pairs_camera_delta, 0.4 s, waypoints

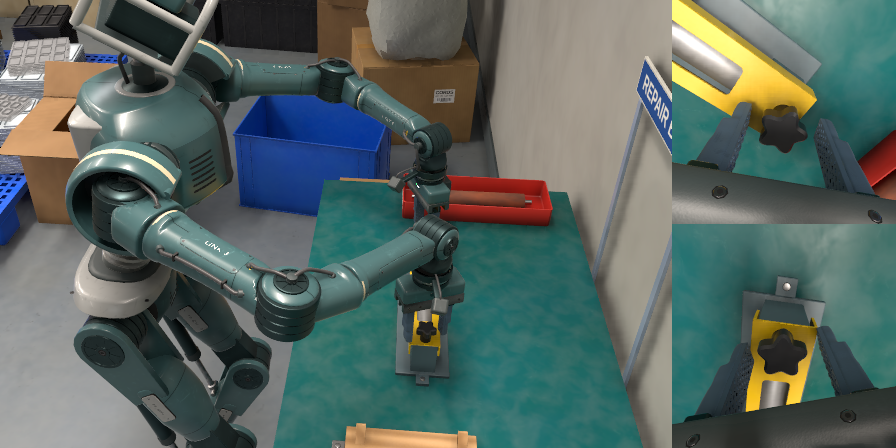R 160 191 1316, 0 81 58, -96 16 -23, 55. L 191 3 1575, 0 81 59, -31 -56 77, 55. Base. Camera 1827, 0 -81 -59

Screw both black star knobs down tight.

R: position x=-5 y=-32 z=-24 rotation rx=-0.3 ry=+1.0 rz=+0.0 grip=+24 | L: position x=-4 y=-33 z=-23 rotation rx=-0.1 ry=+0.7 rz=-0.8 grip=+25 | base forward=+0 left=+0 turn_left=+0.0
